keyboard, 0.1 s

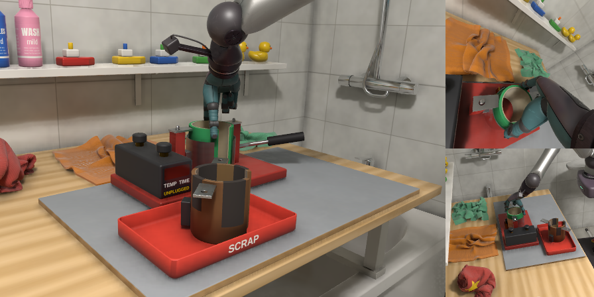R -15 190 870, 1 100 0, -9 0 100, 96, tips 15 -10 123, 23 104 125, 6 104 125, -10 43 56, -22 42 51. Camera 324, 1 26 96, 100 -4 0

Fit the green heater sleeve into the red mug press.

> r4 s1
